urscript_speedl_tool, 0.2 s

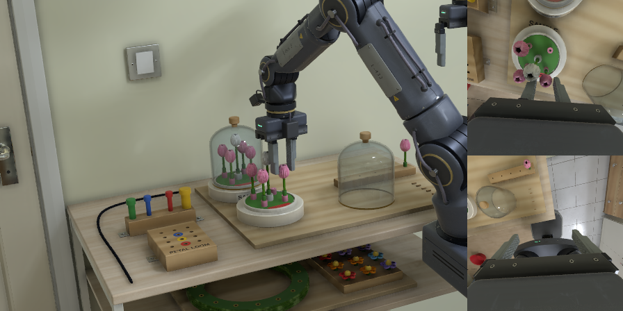R 500 331 1654, 0 100 0, 97 0 25, 110. L 74 541 1592, -2 100 -2, 85 2 52, 34. Base. Camera 673, -2 30 95, 100 7 0

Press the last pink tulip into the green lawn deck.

speedl(in_tool([-0.002, 0.001, -0.001, 0.00, 0.00, 0.00]), a=5) # right
rq_move(0) # right
speedl(in_tool([0.017, 0.067, -0.117, 0.00, 0.03, 0.04]), a=5) # left
rq_move(177) # left
set_base([0.000, 0.000, 0.00])
